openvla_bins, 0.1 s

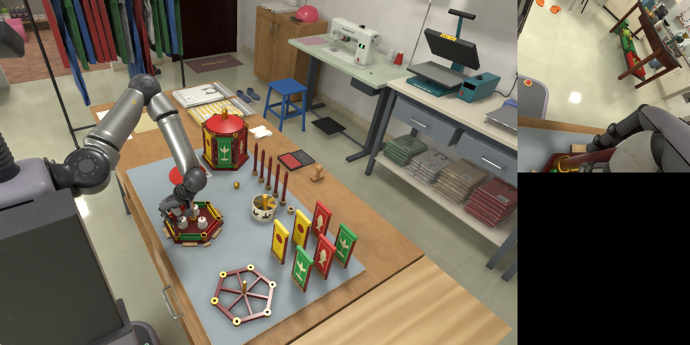R -279 160 1087, 2 78 63, -99 -7 13, 10, tips 12 20 105, 19 41 105, 5 44 105, -8 36 47. Base. Camera 931, 5 -77 -63

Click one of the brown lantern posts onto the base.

129 121 123 128 128 128 68 128 125 127 128 135 128 128 134 128 128 127 130 128 128 128
